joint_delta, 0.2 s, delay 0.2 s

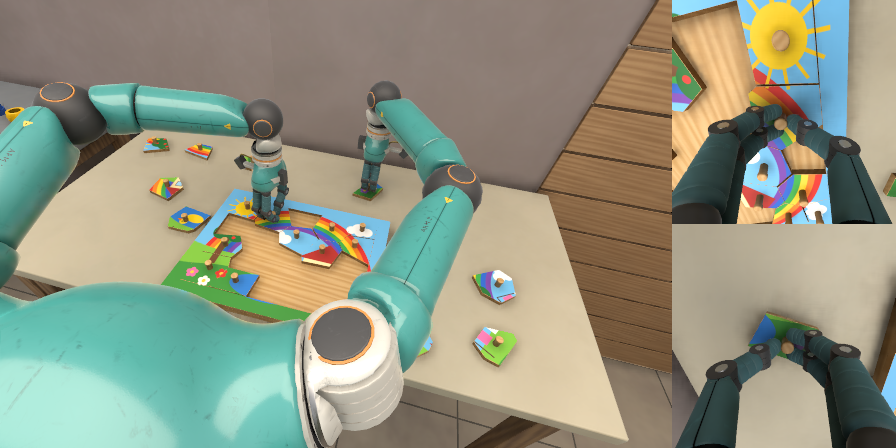R joints 116 60 -68 60 -91 96 39, 669 -281 787, 0 0 -100, -98 21 0, 4, tips 0 -11 145, 12 11 147, -12 10 147. L joints 136 35 -87 86 -76 84 54, 511 -53 798, 1 0 -100, 91 -41 1, 2, tips 0 11 146, 12 -10 147, -12 -7 147. Torso joints 274. Base. Camera -40 -210 1325, 71 1 -70, 7 -100 6

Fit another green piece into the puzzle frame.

R502500500499501503500497t500502499i500497500m500499499 L499501500502500499501498t500498500i500501500m500501500 B500500500
